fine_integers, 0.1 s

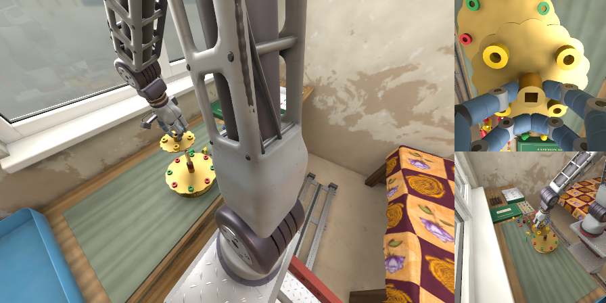R 681 -132 258, 3 -24 -97, 100 8 0, 20, tips 18 -17 145, 18 19 146, -18 5 140, -18 -4 140. Base. Head -53 45. Camera 252 125 623, 43 -56 -71, -80 -60 0
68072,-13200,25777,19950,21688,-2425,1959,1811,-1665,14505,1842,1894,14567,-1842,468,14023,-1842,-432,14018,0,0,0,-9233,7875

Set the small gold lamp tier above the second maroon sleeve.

65053,-12880,25156,20059,21647,-2416,462,1823,2168,12032,1842,-3425,10469,-1842,-3122,11180,-1842,3143,11175,3,19,-1,-9232,7875
